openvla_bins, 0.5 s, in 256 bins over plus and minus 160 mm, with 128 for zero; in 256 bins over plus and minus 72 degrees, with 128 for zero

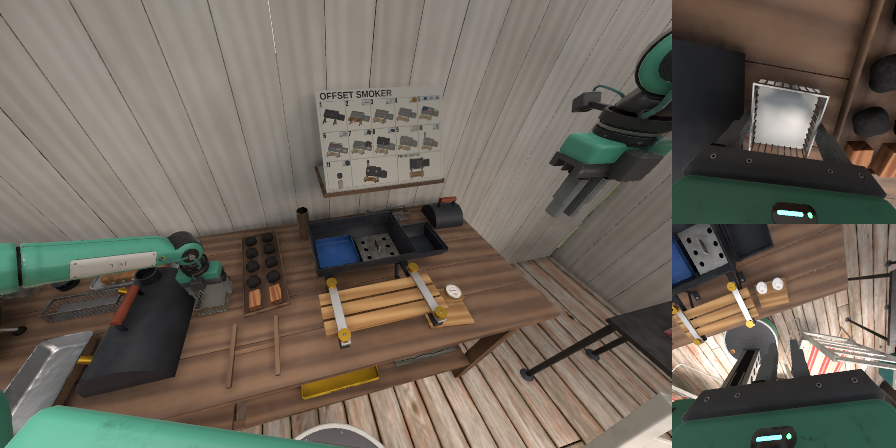R 388 -27 382, 1 75 66, 100 -5 5, 18. L -399 221 726, 0 76 65, 98 -14 15, 89. Base. Head 6 41. Camera 675, 0 -75 -66

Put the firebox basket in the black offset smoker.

128 128 128 128 128 128 43 128 100 104 128 128 128 184 128 128 128 128 128
